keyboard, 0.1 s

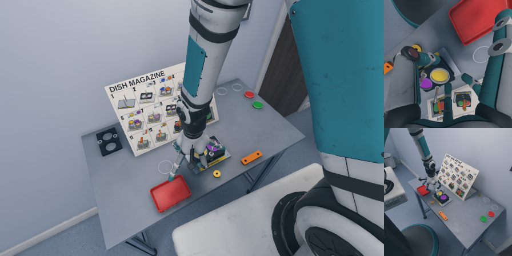R 4 594 340, 0 100 0, -54 0 84, 62, tips 0 -39 141, 110 -35 132, 23 31 141, -23 32 141, -108 -35 133. Base. Camera 687, 0 78 62, 100 0 0

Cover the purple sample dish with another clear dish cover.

> a23 f10 s3 e8
